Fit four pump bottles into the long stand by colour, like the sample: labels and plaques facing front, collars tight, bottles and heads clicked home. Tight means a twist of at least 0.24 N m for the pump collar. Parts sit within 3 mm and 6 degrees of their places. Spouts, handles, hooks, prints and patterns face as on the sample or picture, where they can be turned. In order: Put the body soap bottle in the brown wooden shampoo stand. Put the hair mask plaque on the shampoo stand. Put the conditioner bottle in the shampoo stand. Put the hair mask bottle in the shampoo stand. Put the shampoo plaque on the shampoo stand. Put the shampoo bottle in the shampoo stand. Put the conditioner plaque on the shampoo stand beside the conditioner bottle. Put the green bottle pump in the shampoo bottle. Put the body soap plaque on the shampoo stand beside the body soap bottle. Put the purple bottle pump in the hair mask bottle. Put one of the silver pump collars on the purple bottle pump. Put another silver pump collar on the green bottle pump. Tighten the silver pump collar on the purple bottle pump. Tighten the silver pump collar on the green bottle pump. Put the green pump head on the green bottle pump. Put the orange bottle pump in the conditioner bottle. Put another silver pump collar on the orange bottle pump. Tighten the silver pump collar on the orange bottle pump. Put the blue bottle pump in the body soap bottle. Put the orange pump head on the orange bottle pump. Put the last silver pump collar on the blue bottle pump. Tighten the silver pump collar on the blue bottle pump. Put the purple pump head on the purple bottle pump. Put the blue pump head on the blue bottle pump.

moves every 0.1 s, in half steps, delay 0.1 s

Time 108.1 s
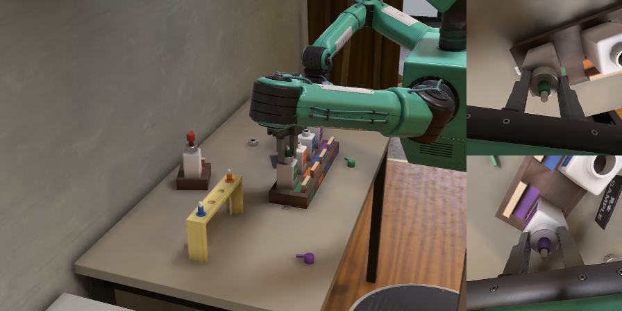C525 R560687708500600500405500468035e613610781 L534685639501600501584499554035e520609549

L502504501500566500500e498506499
L502504501500536500500
hold
hold
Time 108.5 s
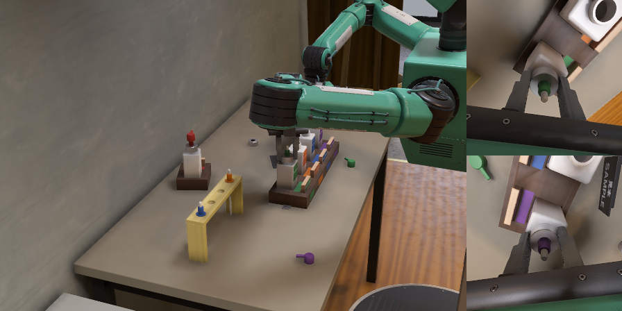C525 R560687708500600500401500483035e613610781 L534685639501600501600499505035e519610549

R502502501500504500517 L503502499500500500513
hold
hold
L502500501500496500500
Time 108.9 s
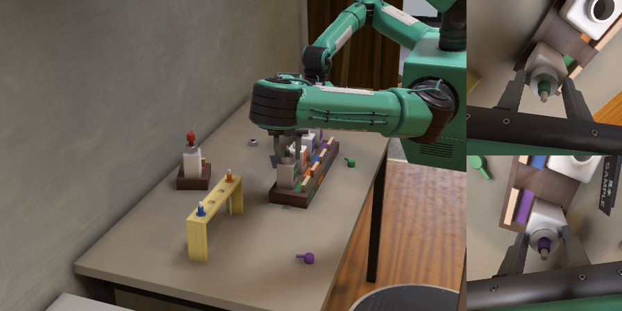C525 R560687708500600500401500484052e613610781 L534686639501600501600499505048e519610549

L500500500500478500500
R503500499 L501500498500452500500e502492501
R503494499 L503502499502424501500
R503484499 L503502499502402501500
